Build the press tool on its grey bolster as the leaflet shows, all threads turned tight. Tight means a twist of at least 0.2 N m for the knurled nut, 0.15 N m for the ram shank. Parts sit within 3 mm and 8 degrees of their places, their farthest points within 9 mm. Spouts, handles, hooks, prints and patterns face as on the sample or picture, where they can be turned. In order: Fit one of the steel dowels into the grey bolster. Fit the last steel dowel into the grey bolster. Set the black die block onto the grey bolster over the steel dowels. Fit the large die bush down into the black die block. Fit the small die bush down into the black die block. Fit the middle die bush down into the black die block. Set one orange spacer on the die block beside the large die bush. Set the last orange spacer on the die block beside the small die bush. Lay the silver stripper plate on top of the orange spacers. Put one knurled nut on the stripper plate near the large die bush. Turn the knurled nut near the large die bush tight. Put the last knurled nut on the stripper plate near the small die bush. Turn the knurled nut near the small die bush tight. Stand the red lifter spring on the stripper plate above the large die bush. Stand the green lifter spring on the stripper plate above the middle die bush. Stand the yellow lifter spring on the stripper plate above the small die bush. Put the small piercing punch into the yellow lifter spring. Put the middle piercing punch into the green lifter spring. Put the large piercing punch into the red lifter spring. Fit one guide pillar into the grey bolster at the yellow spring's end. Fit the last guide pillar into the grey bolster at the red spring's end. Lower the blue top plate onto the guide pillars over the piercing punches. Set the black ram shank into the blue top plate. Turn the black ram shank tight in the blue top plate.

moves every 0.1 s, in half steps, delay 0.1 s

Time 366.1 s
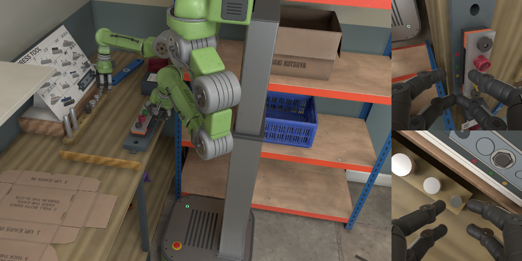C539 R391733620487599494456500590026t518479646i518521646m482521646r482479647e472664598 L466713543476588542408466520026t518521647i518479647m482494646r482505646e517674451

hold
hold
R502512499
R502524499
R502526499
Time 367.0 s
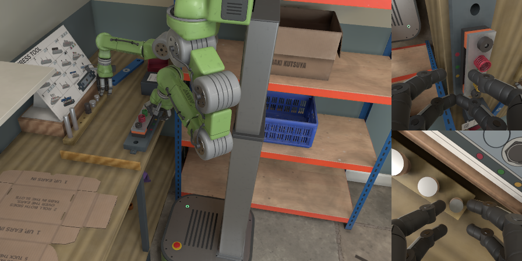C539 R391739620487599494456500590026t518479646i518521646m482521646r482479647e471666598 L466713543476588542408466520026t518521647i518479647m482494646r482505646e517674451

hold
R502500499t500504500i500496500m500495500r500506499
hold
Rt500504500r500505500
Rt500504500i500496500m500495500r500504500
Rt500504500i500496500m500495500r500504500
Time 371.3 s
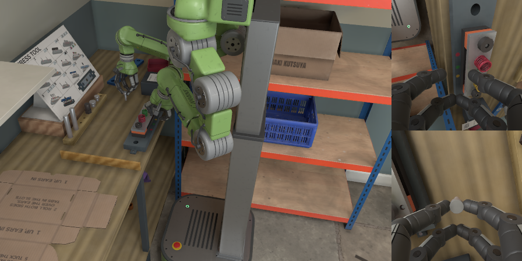C539 R427721593495599490408499539012t518486646i518515646m482505646r482494646e505668584 L466714543476588542408466520026t518521647i518479647m482494646r482505646e517674451

R576472450496458497500e561500488
R572476451496460497500e556502491
R564480458496464497500
R548494470496474497500
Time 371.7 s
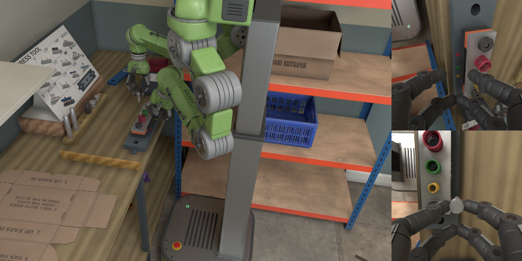C539 R443715583498599487400499509012t518486646i518515646m482505646r482494646e519669581 L466713543476588542408466520026t518521647i518479647m482494646r482505646e517673451

R529506481497486499500
R512508492497494499500
R504504498
hold
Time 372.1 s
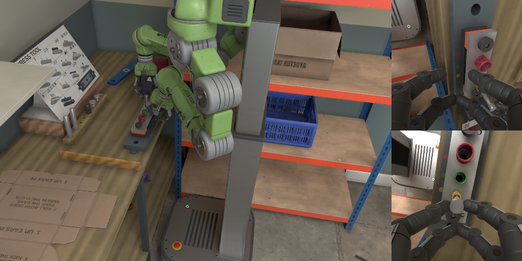C539 R450714578500599486400500496012t518486646i518515646m482505646r482494646e525668581 L466713543476588542408466520026t518521647i518479647m482494646r482505646e517674451

hold
hold
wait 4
R500502500
hold
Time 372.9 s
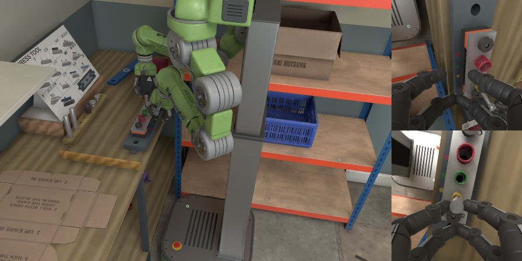C539 R450715578501599485400500497012t518486646i518515646m482505646r482494646e524668581 L466713543476588542408466520026t518521647i518479647m482494646r482505646e517674451

hold
hold
R501508502 Le501484497
R501516502
R500520500
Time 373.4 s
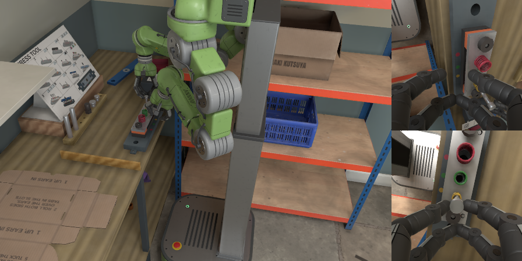C539 R450716578501599486400500496012t518486646i518515646m482505646r482494646e525669581 L466714543476588541408466520026t518521647i518479647m482494646r482505646e517673451

R500524500
R500524500
R502524499
R502522499
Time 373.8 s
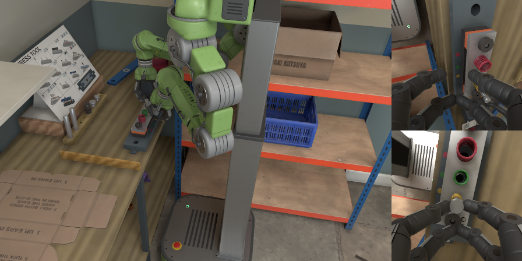C539 R450721578501599485400500496012t518486646i518515646m482505646r482494646e525671581 L466714543476588542408466520026t518521647i518479647m482494646r482505646e517672450

R499516498
R500508500
hold
hold
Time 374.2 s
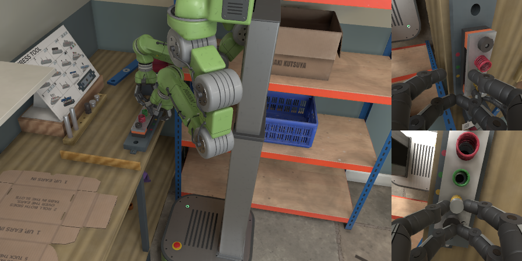C539 R450724578501599486400500496012t518486646i518515646m482505646r482494646e525672580 L466713543476588542408466520026t518521647i518479647m482494646r482505646e517672450

hold
R500504500
R500508500
R500506500
R500502500
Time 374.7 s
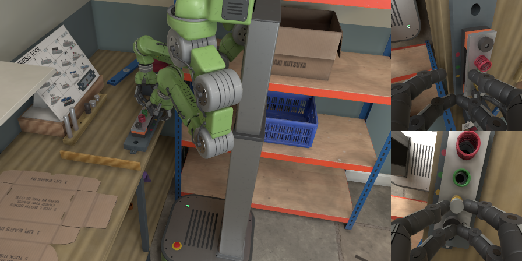C539 R450725578501599485400500497012t518486646i518515646m482505646r482494646e525673580 L466713543476588542408466520026t518521647i518479647m482494646r482505646e517672450

hold
hold
Rt500495499i500503499
Rt500496498
Rt500496498
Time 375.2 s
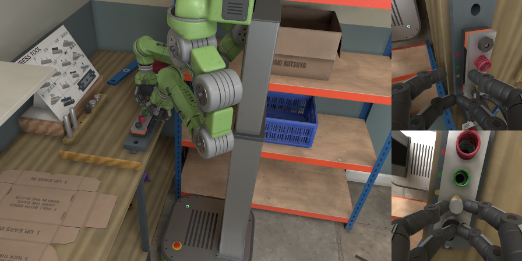C539 R450726578501599486400500497017t518483645i518516645m482505646r482494646e525673581 L466713543476588542408466520026t518521647i518479647m482494646r482505646e517672450

Rt500494500i500504500
Rt500496501i500505501
Rt500498502
Ri500502502
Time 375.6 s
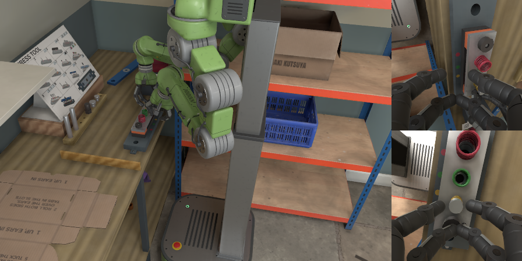C539 R450725578501599486400500496027t518478646i518521646m482505646r482494646e525673581 L466713543476588542408466520026t518521647i518479647m482494646r482505646e517672450

hold
Rt500500501
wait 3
R500490500
R500478500
R500470500
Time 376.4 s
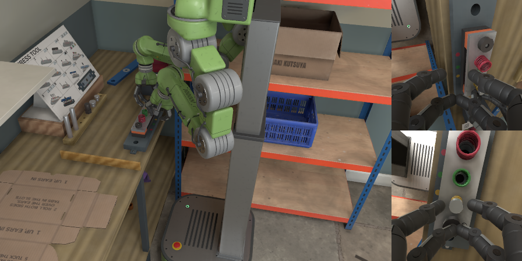C539 R450725578501599486400500496027t518478647i518521647m482505646r482494646e525673581 L466713543476588542408466520026t518521647i518479647m482494646r482505646e517672450

R503472501502500499500
R503484501
R500494500
hold
